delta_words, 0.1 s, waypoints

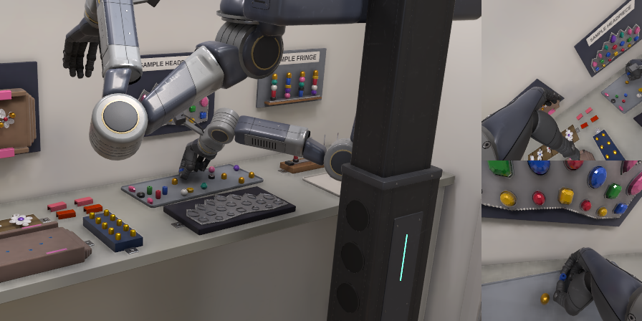R -127 604 1678, -41 91 0, -9 -5 99, 2, tips 18 33 106, 19 57 108, 7 44 71, -10 40 63, -21 39 57. L -285 285 1377, 0 100 0, 57 0 -82, 96, tips 15 12 123, 21 -106 124, 4 -106 125, -13 -107 122, -28 -104 102. Base. Camera 1434, 2 31 95, 100 -6 0

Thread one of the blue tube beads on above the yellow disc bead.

R right 32 up 41 away 15 ccw 7 close 2t501503499i501496498m500500496r500500496l500500498 L right 0 tipaway 0 B500500500
